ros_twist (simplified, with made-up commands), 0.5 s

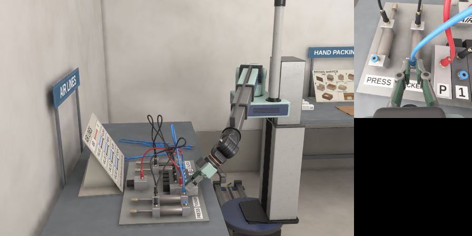R 516 860 898, 73 11 -68, 15 -99 0, 11. Base. Camera 632 2211 1591, -5 -96 -28, -100 6 -1

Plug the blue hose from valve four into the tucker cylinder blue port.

twist: {linear: {x: 0.001, y: 0.000, z: 0.019}, angular: {x: 0.00, y: 0.00, z: 0.00}}
gripper: {position: 0.000}
cmd_vel: {linear: {x: 0.000, y: 0.000}, angular: {z: 0.000}}
